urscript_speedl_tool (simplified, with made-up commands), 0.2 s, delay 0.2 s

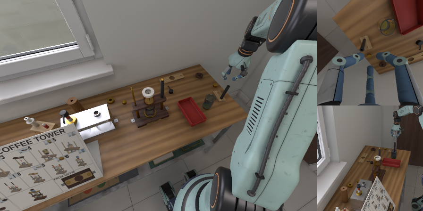R 373 493 543, 3 99 11, -79 -5 61, 35, tips 0 -25 147, 22 13 147, -22 13 147. Base. Camera 713, 0 81 58, 100 0 0

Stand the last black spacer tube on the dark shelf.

speedl(in_tool([-0.043, -0.028, 0.108, 0.10, 0.11, 0.16]), a=5)
rq_move(193)
set_thumb([0.000, 0.000, 0.000])
set_index([0.000, 0.000, 0.000])
set_middle([0.000, 0.000, 0.000])
set_base([0.000, 0.000, 0.00])
